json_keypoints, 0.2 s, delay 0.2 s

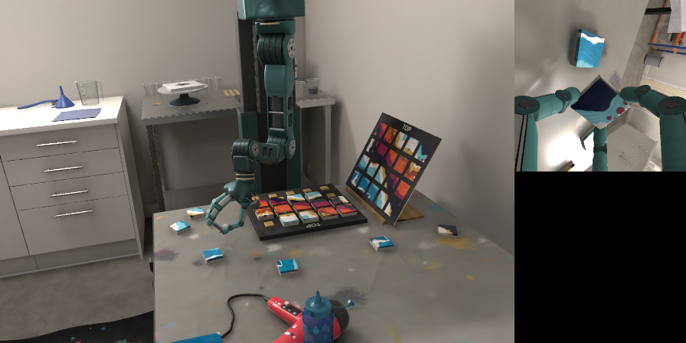R 339 -271 81, 21 -72 -66, -20 -70 69, 58, tips 0 -37 152, 32 18 152, -33 19 152. Base. Camera 1509 -319 705, -92 15 -37, 18 98 -6
{"arm": {"points": [313.1, -184.7, 160.8, 346.5, -243.5, 54.3, 331.1, -297.8, 108.0], "thumb": [0.0, -36.8, 152.0], "index": [31.9, 18.4, 152.1], "middle": [-33.0, 19.1, 152.0]}, "base": [0.0, 0.0, 0.000]}

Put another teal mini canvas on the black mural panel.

{"arm": {"points": [293.7, -131.9, 189.0, 318.6, -165.2, 72.1, 272.3, -203.9, 90.3], "thumb": [0.0, -31.6, 150.6], "index": [24.6, 14.1, 149.9], "middle": [-25.8, 14.5, 149.6]}, "base": [-0.2, 0.0, 0.000]}
